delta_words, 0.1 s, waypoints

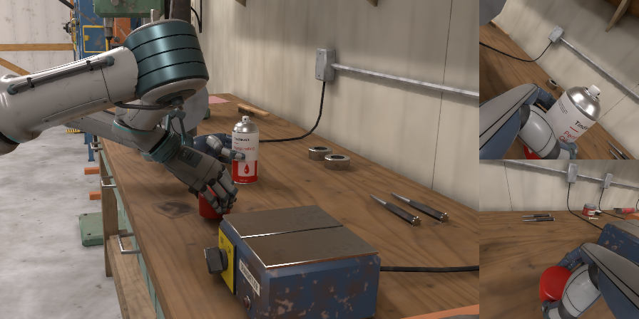R -45 358 1041, 22 87 44, 90 -1 -44, 57, tips 16 10 122, 21 83 123, 4 83 123, -12 78 120, -27 79 107. L 19 332 1297, 91 21 -37, -37 0 -93, 60, tips 16 -8 123, 21 -83 123, 4 -83 123, -13 -83 119, -28 -79 107. Camera 1285, 0 26 97, 100 -1 0

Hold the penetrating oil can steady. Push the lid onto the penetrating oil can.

R right 8 up 54 away 35 ccw 11 close 16t500515498i500491500m500491499r500498500l500499500 L left 1 tipleft 1 close 15t500484498i500511500m500506499r500502500l500501500
